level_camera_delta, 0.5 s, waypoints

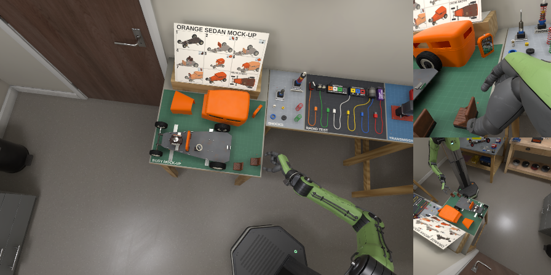R 291 1292 227, -69 71 14, 16 -4 99, 33, tips 15 13 124, 15 81 125, 6 43 74, -10 40 66. Base. Camera 2220, 0 97 26, 100 0 0

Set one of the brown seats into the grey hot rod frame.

R467546507499499500501i500500500m500500500r500500500 B500500500
